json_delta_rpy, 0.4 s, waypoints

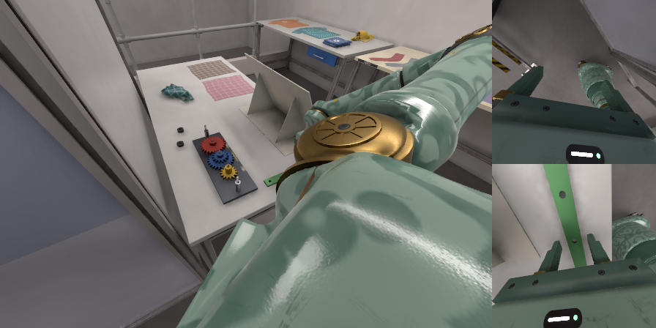R 118 -579 873, -1 -1 -100, -82 57 0, 50. L 409 389 1099, 0 -1 -100, 0 -100 1, 110. Base. Head -62 48. Camera 99 -70 1383, 31 -59 -74, -88 -47 0

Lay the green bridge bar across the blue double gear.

{"right": {"position": {"x": 0.3, "y": 0.0, "z": -8.3}}, "left": {"position": {"x": 0.1, "y": 0.0, "z": -0.1}}}
